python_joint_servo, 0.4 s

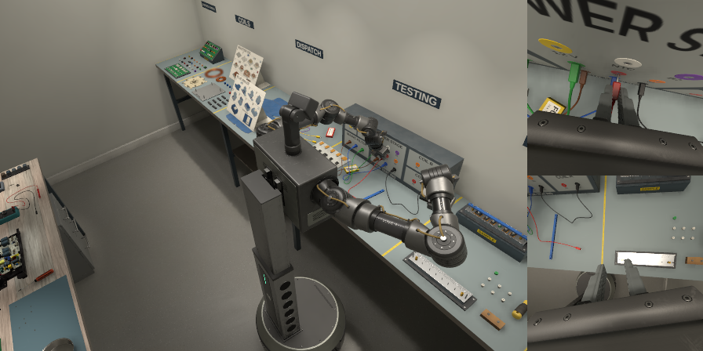R joints 126 76 -102 132 -79 10 130, 435 -396 410, 38 20 -91, 34 -94 -6, 30. L joints 85 12 -116 60 -48 -14 145, 731 172 143, 47 3 -88, 7 -100 0, 11. Torso joints 916. Base. Camera -498 -963 1499, 29 69 -66, 87 -48 -12
right.servo_j([2.199, 1.322, -1.773, 2.306, -1.384, 0.168, 2.277])
right.gripper.move(0.030)
left.servo_j([1.486, 0.201, -2.022, 1.039, -0.844, -0.244, 2.526])
left.gripper.move(0.011)
torso.move(0.916)
base.move(0.000, 0.000, 0.000)

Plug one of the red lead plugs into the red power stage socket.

left.servo_j([1.481, 0.186, -2.021, 0.992, -0.838, -0.222, 2.503])
left.gripper.move(0.000)
